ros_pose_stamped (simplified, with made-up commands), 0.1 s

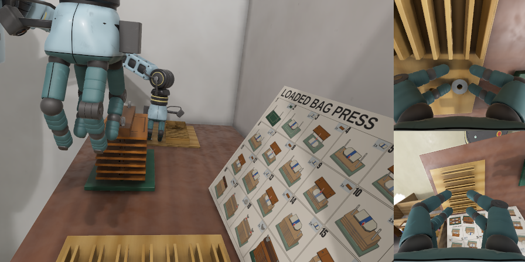R 429 -316 230, 0 0 -100, 9 100 0, 25, tips 19 -21 130, 19 21 131, -19 21 131, -19 -21 131. L 469 346 3, -7 -6 -100, 4 -100 6, 29, tips 19 23 109, 19 -23 109, -19 -23 109, -19 23 109. Base. Camera 517 -639 333, 10 96 -27, 99 -7 10
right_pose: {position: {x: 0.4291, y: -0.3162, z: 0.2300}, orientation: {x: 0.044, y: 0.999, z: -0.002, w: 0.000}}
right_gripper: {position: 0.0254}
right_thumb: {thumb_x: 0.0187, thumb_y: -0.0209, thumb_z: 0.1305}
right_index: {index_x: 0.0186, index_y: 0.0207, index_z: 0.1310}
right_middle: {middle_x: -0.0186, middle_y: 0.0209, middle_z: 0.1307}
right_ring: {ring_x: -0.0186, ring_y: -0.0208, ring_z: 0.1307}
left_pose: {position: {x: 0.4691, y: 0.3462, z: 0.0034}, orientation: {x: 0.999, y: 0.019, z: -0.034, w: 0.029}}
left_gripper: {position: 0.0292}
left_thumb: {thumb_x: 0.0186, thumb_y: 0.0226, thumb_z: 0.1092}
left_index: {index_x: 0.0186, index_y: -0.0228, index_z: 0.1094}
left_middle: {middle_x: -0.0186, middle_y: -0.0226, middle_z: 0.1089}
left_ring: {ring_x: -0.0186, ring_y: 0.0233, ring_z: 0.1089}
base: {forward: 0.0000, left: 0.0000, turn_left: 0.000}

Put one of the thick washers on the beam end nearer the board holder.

right_pose: {position: {x: 0.4292, y: -0.3161, z: 0.2300}, orientation: {x: 0.044, y: 0.999, z: -0.002, w: 0.000}}
right_gripper: {position: 0.0257}
right_index: {index_x: 0.0186, index_y: 0.0204, index_z: 0.1309}
right_middle: {middle_x: -0.0186, middle_y: 0.0212, middle_z: 0.1309}
left_pose: {position: {x: 0.4688, y: 0.3457, z: 0.0019}, orientation: {x: 0.999, y: 0.018, z: -0.034, w: 0.029}}
left_gripper: {position: 0.0198}
left_thumb: {thumb_x: 0.0186, thumb_y: 0.0183, thumb_z: 0.1092}
left_index: {index_x: 0.0186, index_y: -0.0184, index_z: 0.1094}
left_middle: {middle_x: -0.0186, middle_y: -0.0181, middle_z: 0.1090}
left_ring: {ring_x: -0.0186, ring_y: 0.0189, ring_z: 0.1089}
